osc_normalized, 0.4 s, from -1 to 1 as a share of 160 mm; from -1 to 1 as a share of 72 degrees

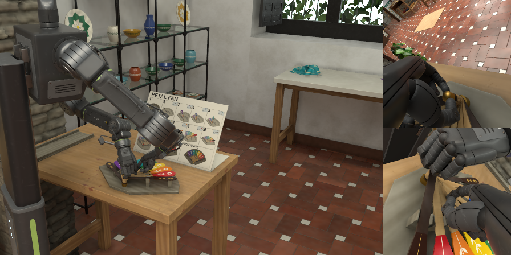R 343 -136 885, -1 1 -100, -56 83 1, 0, tips 27 66 79, 24 92 102, 4 34 54, -8 31 49, -19 32 45. L 249 -110 890, 0 0 -100, 19 98 0, 5, tips 15 -26 91, 15 -49 92, 5 -38 62, -9 -35 55, -18 -33 49. Base. Camera -358 -1390 1639, 55 76 -36, 81 -58 2

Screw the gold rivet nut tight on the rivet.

[0.000, 0.000, 0.000, 0.000, 0.000, 0.000, 1.00, 0.000, 0.000, 0.000, 0.000, 0.000, 0.000, 0.000, 0.000, 0.000, 0.000, 0.000, 0.000, 0.000, 0.000, 0.000, 0.000, 0.000, 0.000, 0.000, 0.000, 0.000, 1.00, -0.015, -0.012, -0.006, 0.011, 0.007, -0.004, 0.000, 0.000, 0.000, 0.000, 0.000, 0.000, 0.000, 0.000, 0.000, 0.000, 0.000, 0.000]
